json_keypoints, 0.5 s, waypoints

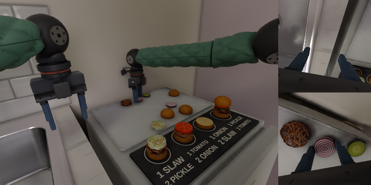R 961 -84 22, 0 0 -100, 70 -71 0, 50. L 696 230 134, -1 0 -100, 18 -98 0, 69. Base. Camera 304 190 337, 85 -37 -37, -41 -91 -5
{"right": {"points": [961.3, -83.6, 141.7, 936.3, -59.0, 21.7, 985.7, -108.8, 21.7]}, "left": {"points": [696.7, 231.0, 254.1, 703.9, 186.6, 134.3, 688.1, 274.3, 134.0]}, "base": [0.0, 0.0, 0.000]}

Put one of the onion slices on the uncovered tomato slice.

{"right": {"points": [843.8, -86.1, 197.6, 821.4, -59.5, 77.7, 865.4, -112.6, 77.5]}, "left": {"points": [696.1, 230.5, 254.7, 703.4, 186.0, 134.8, 687.6, 273.8, 134.5]}, "base": [0.0, 0.1, 0.000]}
